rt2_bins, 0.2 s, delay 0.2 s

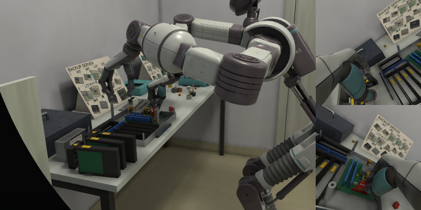R 572 153 866, 10 -1 -100, 98 -17 10, 0, tips 21 49 153, 25 69 155, 9 55 79. L 591 459 1016, 1 0 -100, -100 1 -1, 63, tips 22 -17 153, 30 -99 154, 6 -100 154. Base. Camera -33 1528 1325, 38 -88 -29, -92 -39 -4

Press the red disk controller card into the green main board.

0 128 128 126 134 127 130 255 128 128 128 128 128 128 128 128 128 128 128 128 128 128 128 121 128 128 128 128 128 128 128 128 128 128 128 128
